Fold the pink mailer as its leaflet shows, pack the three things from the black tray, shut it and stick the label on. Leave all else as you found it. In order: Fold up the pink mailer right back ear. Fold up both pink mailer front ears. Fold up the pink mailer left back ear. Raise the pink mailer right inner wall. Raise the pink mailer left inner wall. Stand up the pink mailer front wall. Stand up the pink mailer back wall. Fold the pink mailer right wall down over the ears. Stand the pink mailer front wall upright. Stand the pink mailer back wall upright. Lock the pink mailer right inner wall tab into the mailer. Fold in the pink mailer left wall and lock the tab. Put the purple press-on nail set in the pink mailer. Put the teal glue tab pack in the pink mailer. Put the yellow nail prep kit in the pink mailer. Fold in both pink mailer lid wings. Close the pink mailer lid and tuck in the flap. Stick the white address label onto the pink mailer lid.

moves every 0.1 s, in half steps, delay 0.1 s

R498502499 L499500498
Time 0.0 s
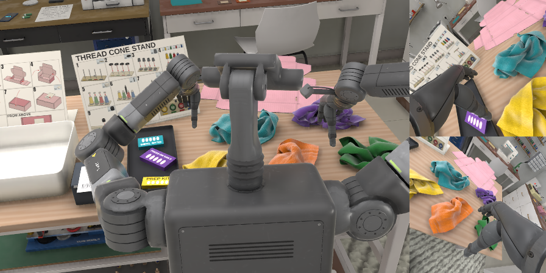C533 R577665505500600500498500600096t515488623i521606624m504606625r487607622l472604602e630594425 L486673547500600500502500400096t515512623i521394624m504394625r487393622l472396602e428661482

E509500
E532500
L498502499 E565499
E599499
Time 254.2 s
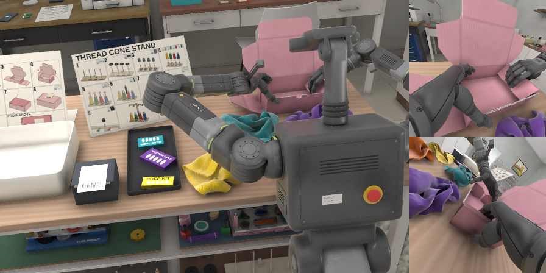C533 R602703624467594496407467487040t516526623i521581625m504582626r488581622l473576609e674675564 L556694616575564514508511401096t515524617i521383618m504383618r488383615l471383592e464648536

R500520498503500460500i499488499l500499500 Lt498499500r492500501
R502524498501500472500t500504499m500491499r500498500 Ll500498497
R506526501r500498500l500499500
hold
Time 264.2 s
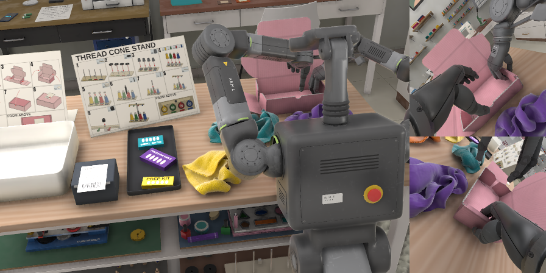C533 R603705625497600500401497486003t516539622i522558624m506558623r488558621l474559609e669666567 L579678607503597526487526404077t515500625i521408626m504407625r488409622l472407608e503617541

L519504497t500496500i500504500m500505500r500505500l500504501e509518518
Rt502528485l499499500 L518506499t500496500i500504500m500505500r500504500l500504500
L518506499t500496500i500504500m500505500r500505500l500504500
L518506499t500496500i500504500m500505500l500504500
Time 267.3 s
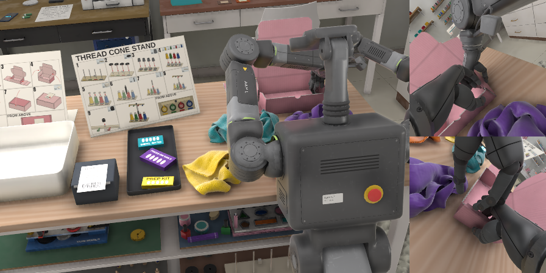C533 R603705625498600500401498487003t516539622i521558624m507557623r488558620l475559609e668666567 L601690608503598520486520403031t515476624i521431625m504430626r488430622l472427609e521631553

Rt501524488i499491497r500497499l498501500 Li501499500
Rt499517493i499496499m498488494r500498499l498501500 L498514498m499499500
Rt498511496i499498500m497491496 L498518498
R500508498t498507498i500499500m498493498r500499500 L498522498
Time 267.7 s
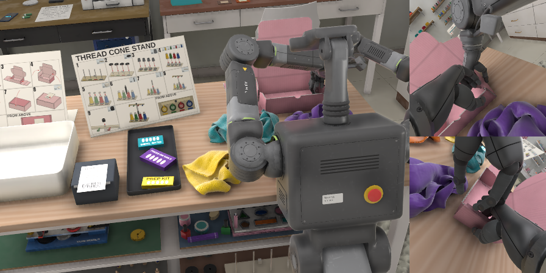C533 R603705625498600500401498487004t516539622i521558625m506557623r488558620l473559609e668666567 L601690608503598521486521403031t515476624i521430625m504430626r488430622l472427609e521631553

Rt498505498m499495498r500499500 L498526498
Rt499504499i500499500m500496499r500501500 L498530500m500499500
Rt499503499i500500499m500497499 L498532500
L498532498i500499501
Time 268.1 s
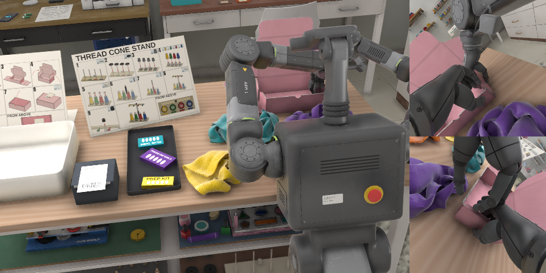C533 R603705624498600499401498487005t515538623i521559625m504557624r488558620l473559609e668666567 L601690608503598522486522403031t515476624i521430625m504430625r488430622l472427609e521631554

Rt500505499i500498500m500496499r499502501l500501500 L498532498
Lm500498500
Ri500498500 Li501499502
Rt500504499
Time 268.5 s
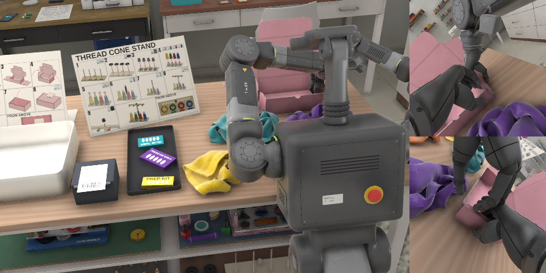C533 R603705624498600499401498487006t515537623i521559625m504558624r487560621l473560609e668666567 L601690608504597523486523404031t515476624i521430624m504431625r488430622l472427609e521632554

hold
hold
L498536498
Rl500501500 L498542498
Li501498502
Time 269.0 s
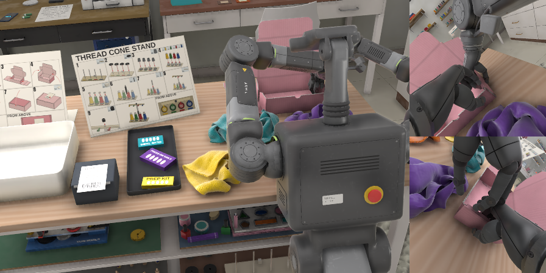C533 R603705624498600499401498487006t515537623i521559625m504558624r487560621l473560609e668666567 L601690608504597523486523404031t515476624i521431625m504431625r488430622l472427609e521632554

Lm500497501
L498542500
R500504502500500500500 L500504502500500500500i501498501
Lm500498500
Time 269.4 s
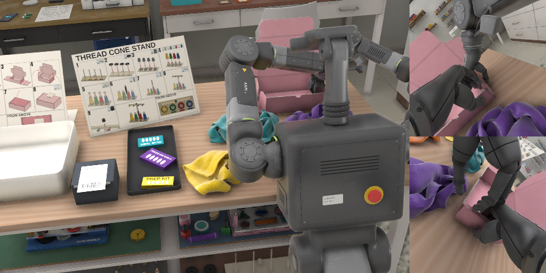C533 R603705624498600500401498487006t515537623i521559625m504557624r487560621l473561609e668666567 L601690607505597524486524404031t515476624i521430626m504430625r488430622l472427609e521632554

Lm500499500
Li500500499
hold
Rt500504499 Lt500499500i499502499m500500501l500501500
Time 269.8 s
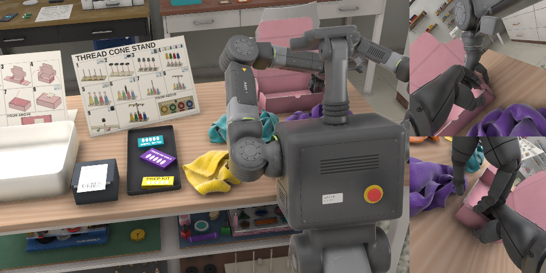C533 R603706625497600499401497487006t515537623i521558625m504558624r487561621l473561609e668666567 L602690608505597524487525404032t515476624i522428626m504429625r488430622l472427609e520632554

Rt500502500i500499500m500498500 L498500498m500501500
R501500496t501500500i500501500m500501500 L498494498i499502500
Rt500499500r500501500l500501500 L498492498
Rt500498500i500502500m500502500r500502500l500502500 L498490498
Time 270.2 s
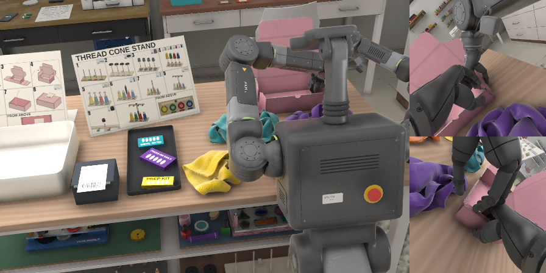C533 R603705625498600499401498487007t515536624i521559625m503558625r487561621l473561609e669666567 L602690608504597524486524404030t515476624i521430626m504430625r488430622l472428609e521631554

Rt500497500i500503500m500502500r500503500l500503500 L498492500
Rt500497500i500503500m500503500r500503500l500504500
Rm500503500r500501500
Rt500497500i500502500m500503500r500501500 L498502498
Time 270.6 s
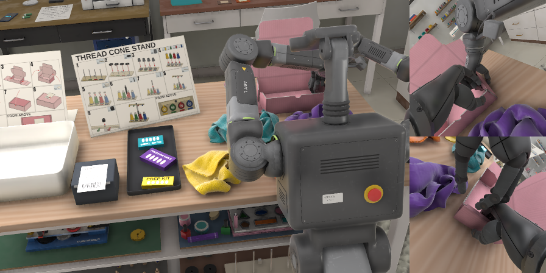C533 R603705625498600500401498487012t515534624i521561625m503560625r487563621l473564609e669666567 L602688608504597523486524404030t515476624i521431626m504430625r488430622l472428609e520631553

hold
Rt500498500
Rl500501500
Rt500499500
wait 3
L481484491
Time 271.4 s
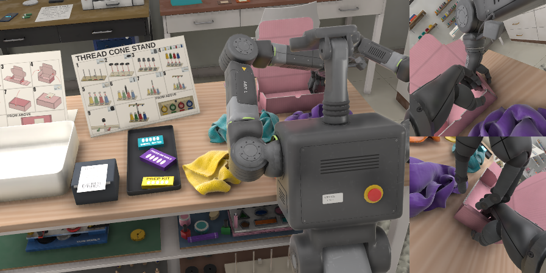C533 R603705625498600500401498487019t515530624i521564625m503564625r487564621l473567609e669666567 L602688608504597523486524404030t515476624i521431626m504430625r488430622l472428609e520631553

R499502496500500502500t500498500i500502500m501502500r500502501l500501500 L462466483502504500500t500501500l500499500
R501496496500500512500 L432456482506512499500e419472474
R505486497498500522500 L413464485509524497500
R504464499499500518500 L402476491509530495500
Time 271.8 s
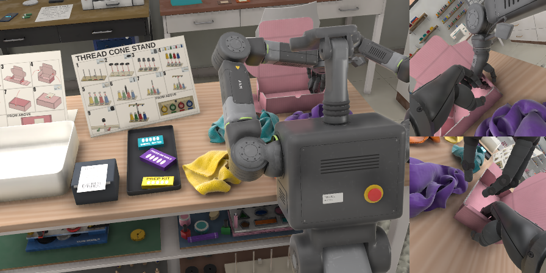C533 R603705624495600499401495487021t515529624i521565625m504565625r487566622l473568609e670667566 L595683606505597525483525405031t515476624i521431626m504430625r488430622l472428609e512628551

R500442498 L401488495507536495500
R498422498 L403494500507536493500e371532458
R500424498500502500500 L405494500509536493500
R514448498500504500500 L405494498509536493500
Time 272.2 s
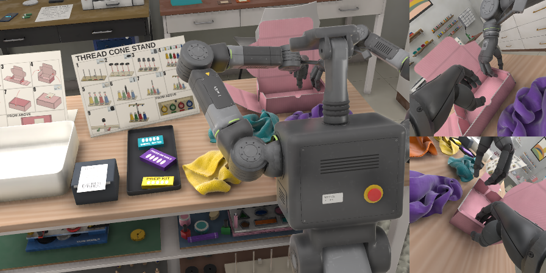C533 R604697625487599499402487487022t515528624i521566625m504566625r487566622l473568609e671665566 L579679605513595528466531411031t515476624i521431626m504430625r488430622l472427609e486631544

R524484500500508500500 L405496498507538493500
R520510499 L407496500507536493500
R510520500e504500499 L408494503509536493500
R500520498 L411494501509534493500
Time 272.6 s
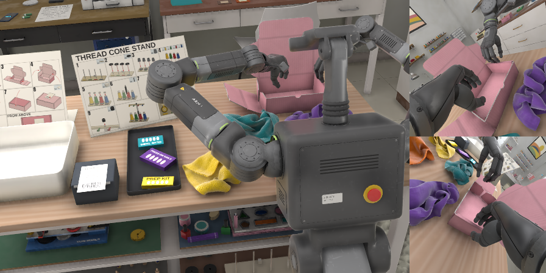C533 R607689625486599499401486491022t515528624i521566625m504566625r487566622l473568609e672663565 L558677605526592528445539426031t515476624i521431626m504430625r488430622l472427609e465640532

R500520498t500500501 L409494501509534493500e443588464
R500528498 L402498502509534495500e454596472
R502532498m499501502 L396504505509536495500e464588474
R504532499 L393512508509530495500e476564476
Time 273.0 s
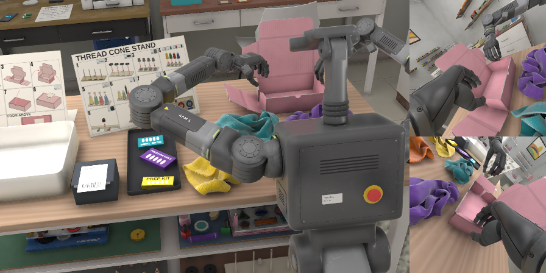C533 R607690625485599500402485491022t515528624i521566625m504564623r487566622l473568609e673663564 L540676606537589527432545443031t515476624i521431626m504430625r488430622l472427609e453655524

Rm499503504 L393522510505520497500e482546477
R506524499497500495500 L394528512502510498500
R506516499m500504506 L396536515
R506512501m500505506 L408534515
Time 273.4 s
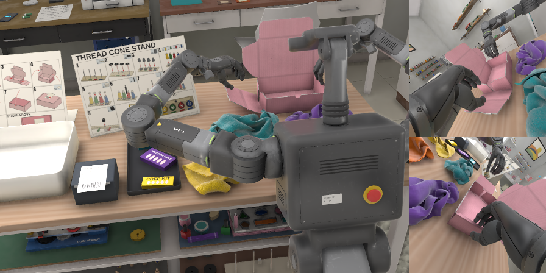C533 R606690625485599500402485490021t515528625i521566625m504563622r487566622l473568609e673663564 L519679607543587525426550455031t515476624i521431626m504430625r488430622l472427609e449666518

Rm500506506 L425528512
L452516506
Rm499507505
hold
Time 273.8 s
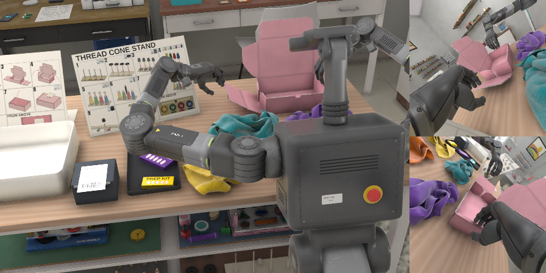C533 R607689625485599500402485490022t515528625i521566625m504564625r487566622l473568609e673663565 L503684610543587524426550455031t515476624i521431626m504430625r488430622l472427609e447670516

hold
Rm499507503
L502502500
hold
Rm499507503
L504500501
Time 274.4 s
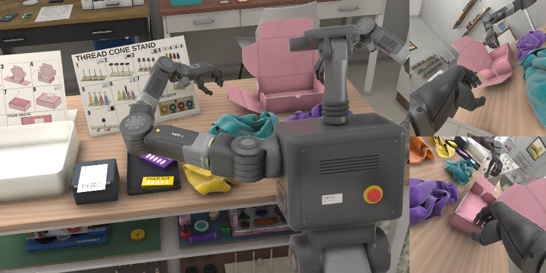C533 R607689625485599500402485490022t515528625i521566625m504565626r487566622l473568609e673663564 L502684610543587524425549455031t515476624i521431626m504430625r488430622l472427609e448670516

Rm499508503
hold
L500502500
hold
R500512498
R500496498
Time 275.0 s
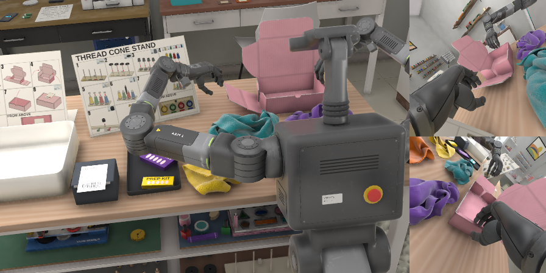C533 R607689625485599500402485490022t515528625i521566625m504565625r487566622l473568609e673663564 L503684610543587524425549455031t515476624i521431626m504430625r488430622l472427609e448670517

R492482499499500494500m500508503
R466472496498502487500m500505502
R440472494497504479500m501496498
R414484491497508469500m500494497e416452528
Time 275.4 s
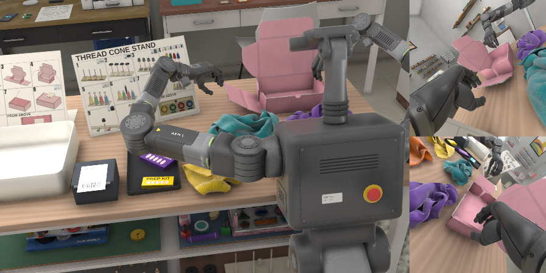C533 R603686625491600498401491492026t515528625i521566625m504573628r487566622l473568609e670660566 L503684611543587524425549455031t515476624i521431626m504430625r488430622l472427609e448670516

R408502494496508467500m500494497e405454524
R416526496497508469500m500497499
R440552496498506477500
R472578497
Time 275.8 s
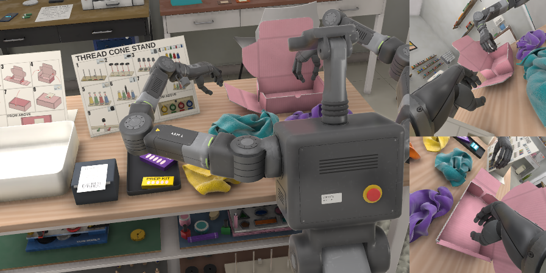C533 R587687624512599496401512497023t515528625i521566625m504566625r487566622l473568609e654652570 L502684610543587524426550455031t515476624i521431626m504430625r488430622l472427609e447670516

R494588497
R505580497e511534504
R502562498e506520501
R502544498e499516504
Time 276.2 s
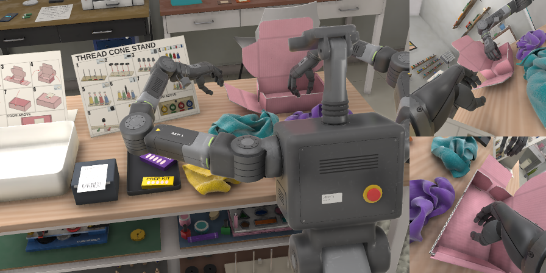C533 R585703624515599495401515497023t515528625i521566625m504566625r487566622l473568609e652659572 L503684611543587524425549455031t515476624i521431626m504430625r488430622l472427609e448670516

R500530498
R502516498
R504514499
Rm500502501
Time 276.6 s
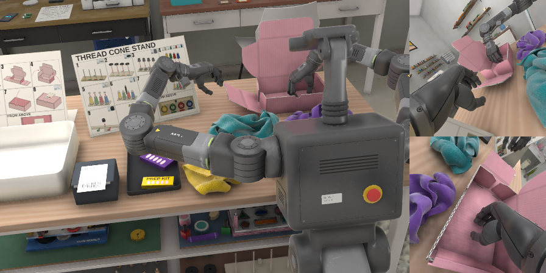C533 R585706624514599496401514497021t515528625i521565625m504564625r487566622l473568609e653661572 L502684610543587525426550455031t515476624i521431626m504430625r488430622l472427609e447670516

Ri500502501m500503501
hold
L504524499502502500500e500500500
Ri500503501m500504501 L506552499502504498500
L512578500503506496500
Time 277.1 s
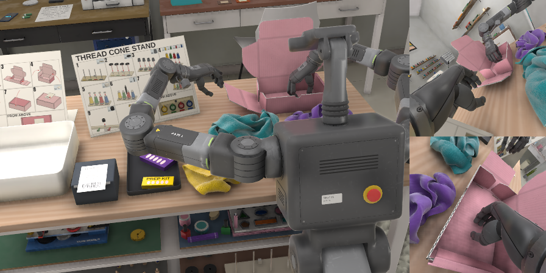C533 R585706624513599496401513497021t515528625i521564625m504564625r487566622l473568609e653661572 L503687610543587525425550456031t515476624i521431626m504430625r488430622l472427609e448670516

Rm500504502 L520588501503508494500
L540566505503508496500
Ri500504502 L558530506500510498500t500501500i500498500m500499500r500499500l500499500e515508529
Rm500504502 L562484506500512500500t500502500m500498500r500498500l500498500
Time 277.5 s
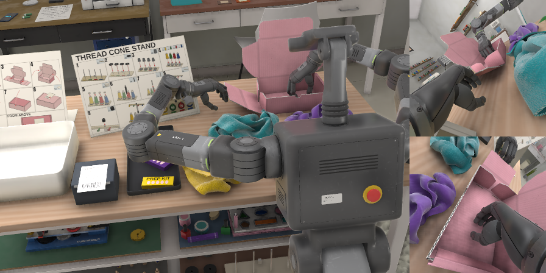C533 R585706624513599496401513497021t515528625i521564625m504565625r487566622l473568609e653661572 L508701611547585523425553461031t515477624i521431626m504430625r488430622l472427609e448677517

L554454507500514502500t500501500l500499500
Ri500505501m500504502 L549442508500514500500t500503500i500497500m500496500r500497500l501497500
L553444509500514500500t500501500i500499500m500498500r500499500l501499500
L561456508500514500500t500504500i500496500m500494500r500496500l500496500
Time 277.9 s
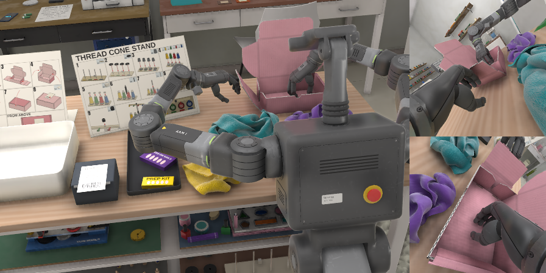C533 R585706624513599496401513497022t515528625i521565626m504566625r487566622l473568609e653661572 L519693613549585519421553468036t515479624i521428626m504427625r488427622l472425609e452675525

L569462510500516500500t501501500i500499500m500497500r500499500l500499500
L571474510500516500500t501505500i500495500m500493500r500495500l500495500
Rm500505502 L571484510500514500500t500501500i500499500m500497500r500499500l500499500
Ri500506501 L561496508499510504500t500506500i500494500m500492500r500495500l500495500
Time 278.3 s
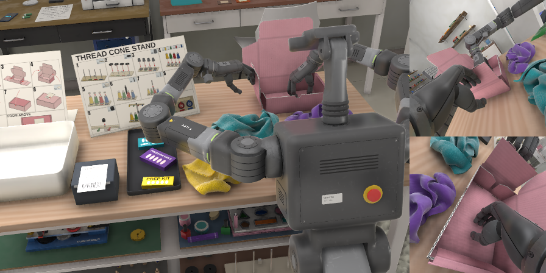C533 R585706624513599496401513497022t515528625i521565626m504565625r487566622l473568609e653661572 L532686614551585513418553476043t515482624i521424626m504423625r488424622l473421609e458672534

L552500505499508508500m500493500
L550512506498508512500
Ri500506501 L558524508497508516500t500499500i500500499m501500500r500501500l500501500
L558538508496510524500m500503500r500501500
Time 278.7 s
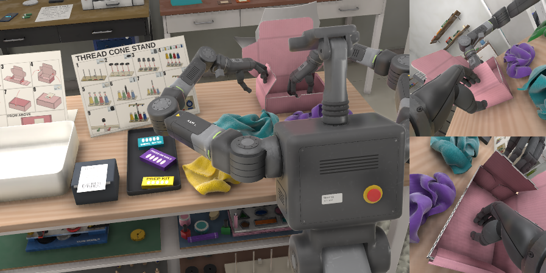C533 R585706624514599496401513497022t515528625i521565626m504565625r487566622l473568609e653661572 L542687616547588509414548481051t515486624i521423625m504417625r488420622l472418609e465671540

Ri500507501 L548546506495510532500i501498500m500503500
L534548504494508535500i501496501m500503500
Ri500506501 L524542504494506535500
Rm499505502 L512528502496504526500i500499500m500502500
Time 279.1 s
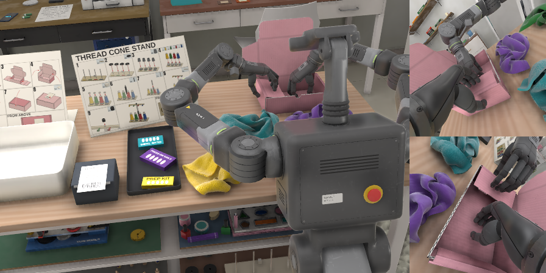C533 R585706624513599496401513497023t515528625i521566625m504566625r487566622l473568609e653661572 L550695617529596504405529485048t515484624i521421625m504420625r488421622l472419609e474668548

Li500501500m500502501
Ri500506500m499504502
hold
L500504498
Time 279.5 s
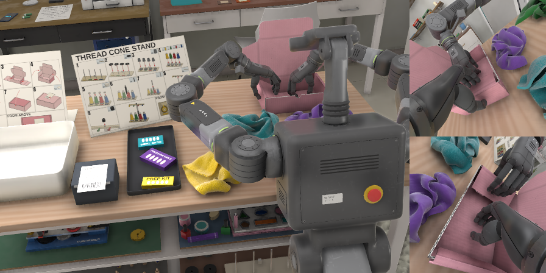C533 R585706624513599496401513497023t515528625i521567625m504566625r487566622l473568609e653661572 L550697617521598502403521486048t515484624i521422625m504421626r488421622l472419609e477665550

Ri500504501
Ri500503501 L500508498499500504500t500498500i500501500r500504500l500504500
L498516500499502508500t500494499i499503499m500502499r500506500l500506500
Ri501502501 L496524499498502512500t500493499i499504499e513488508
L496526501498504512500i500503500
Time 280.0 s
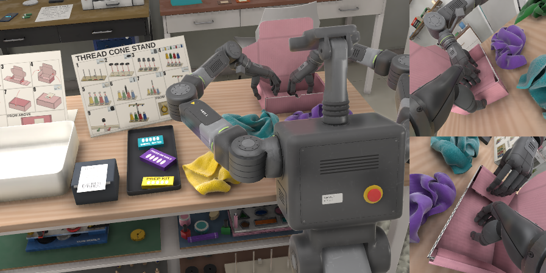C533 R585706624513599496401513497024t515528625i521568625m504566625r487566622l473568609e653661572 L550698617518598502403518486045t515482624i521423625m504422625r488424622l472423609e478665551

L494524501498504510500t500495500i500503500m500503500l500502500
Ri500501501m500505502 L493520503499504506500i500503500r500501500l500502500
L493518503500504502500t500497500i500504500m500503500l500502500
Ri500501501 L493514503500504500500t500496499m500503500l500503500
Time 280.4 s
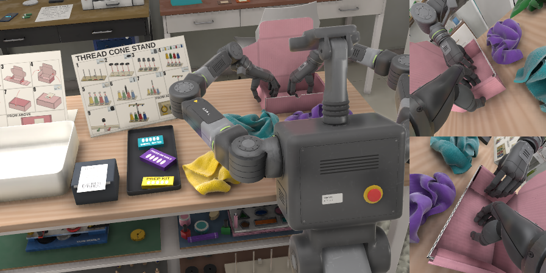C533 R585706624513599496401513497023t515528625i521567625m504566625r487566622l473568609e653661572 L549701617512599500401512489036t515477624i521426625m504425625r488427622l472426609e480664552

Ri500500501 L493512503i500504500
L494510501500502498500t500497500m500502500r500501500l500503500
Rm500504502 L494510501t500497500i500504500m500502500
L492510499501500494500t500496500i500504500m500503500
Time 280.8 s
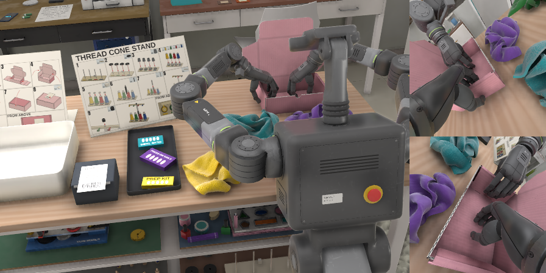C533 R585706624513599496401513498023t515528625i521567626m504566625r487566622l473568609e653661572 L548703618512599500401512491031t516474623i521428625m504427625r488427622l472429609e480665552

L492508499501500492500t500494499i500505499m500503500r500501500l500502500
Ri499500500 L490508498502500488500t500493499i499506499m500504500
L490506498501500484500t500493499i499507499m500504500r500501500l500503500
R505516497 L488506498502498478500t500493498i500508499m500504499r500502500
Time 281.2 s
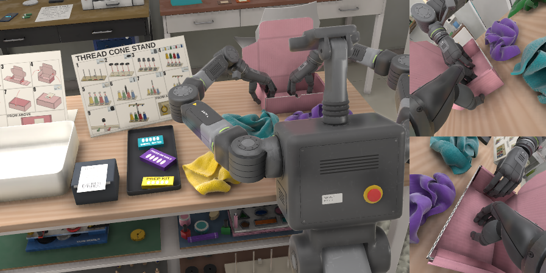C533 R585706624513599496401513497023t515528625i521566626m504566626r487566622l473568609e653661572 L547704618517599501402517492024t516469623i521431625m504430625r488429622l472431609e479668551

L486506500503498472500t501492498i500510498m500506499l501502500
Ri500499500 L486506500503498470500t501491498i500511498m500507498
L486506498503500470500t501491497i499511497m500507498r500502500l500503499e482532487
L486506498502500474500t501490497i499513497m500508497l500503499
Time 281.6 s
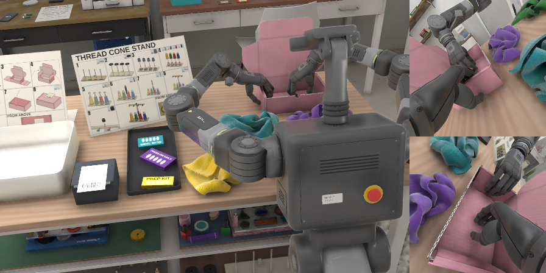C533 R585706624513599496401513497023t515528625i521566626m504566626r487566622l473568609e653661572 L546704618533594502406533491020t516466622i521431625m504431626r488430622l472432610e475674549

Lt501490497m500509497r500503499
Rm501503501 L494502499499498506500t501490497i500515496r500504499
Ri501499499 L498502500498498522500t502489497
L500502500497498532500
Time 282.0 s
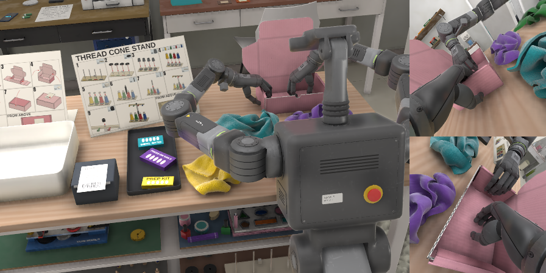C533 R585706624513599496401513498023t515528625i521566626m504566626r487566622l473568609e653661572 L546705618541591502409541493019t515465622i521431626m504431626r488430622l472430609e473677548

L502504500496498534500t502486496i499516496m501510497
Ri500499500 L502506500498498536500t502485495
L500508500499498532500t502483494i499516496
Rm500502502 L498510500499498520500t502481493i500516495m500509497
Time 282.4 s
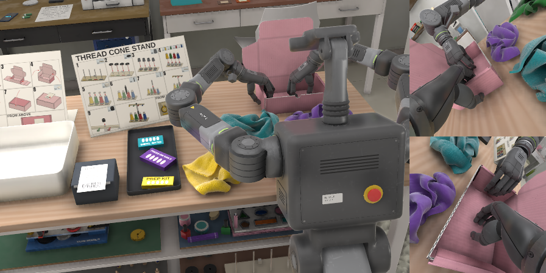C533 R585706624513599496401513498023t515528625i522565625m505566625r487566622l473568609e653661572 L546704618521598501402520492019t516467623i521432625m504432625r488432621l472434609e477669551

Lt502479492
Ri499500500 Lt502478491
Lt502476490i499516495l500501500
Rm500502502
L488512498499500492500t503475489i499517495m500509497r500502500
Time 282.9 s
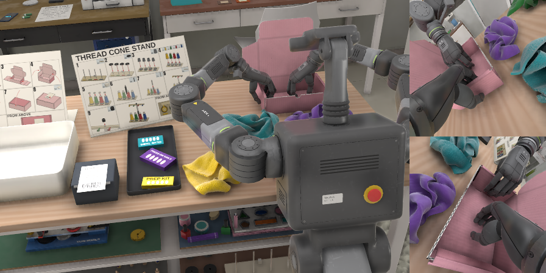C533 R585706624513599496401513497022t515528625i521565625m504566625r487566622l473568609e653661572 L547704618513599501401513491019t516467623i521433625m504433625r488433621l472435609e479667552

L482512497502500478500t503474488i499518494l500501500e478522488
Ri500501501m499502503 L478512496501500470500
L478510498502498466500t503473488i499520493m501511496r500504499
L480510499502498466500
